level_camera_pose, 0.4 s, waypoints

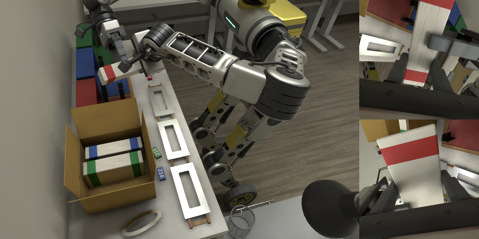R -177 470 663, 37 70 -61, -37 71 60, 75. L -121 454 654, -37 71 60, -37 -71 61, 41. Base. Camera 711, 0 74 68, 100 0 0
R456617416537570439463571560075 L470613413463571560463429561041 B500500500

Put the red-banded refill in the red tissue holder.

R456617416537571440463571560069 L470613413463571560463429561056
